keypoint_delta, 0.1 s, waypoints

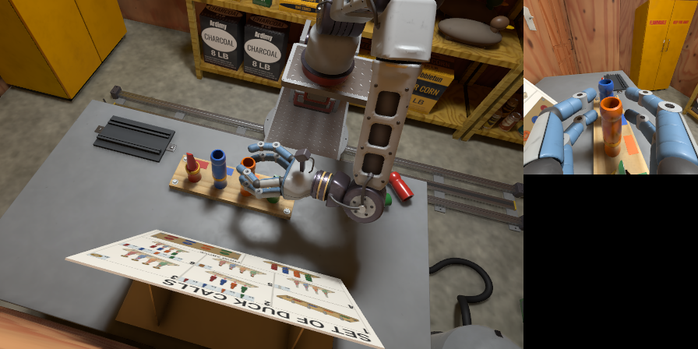R 10 584 389, -90 18 40, 41 1 91, 40, tips 19 -28 147, 18 28 147, -18 28 146, -18 -28 147. Camera 1583, 5 85 53, 100 -6 0

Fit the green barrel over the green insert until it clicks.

R518474493508526500502523492t500500499i500500499m500500501r500500501
